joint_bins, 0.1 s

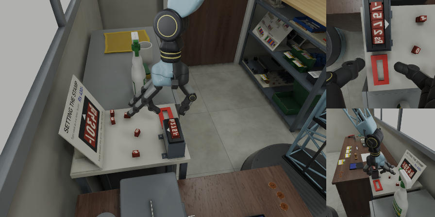R joints 26 47 1 102 21 31 -23, 691 -238 84, 10 17 -98, 93 -36 3, 59, tips 0 -45 172, 30 124 158, 0 38 167, -30 124 157. Torso joints 603. Camera 931 253 598, -30 -67 -68, -91 41 -1

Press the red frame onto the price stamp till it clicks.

124 129 123 127 125 127 131 94 128 128 130 128 128 128 128 124 127 128 126 129 128
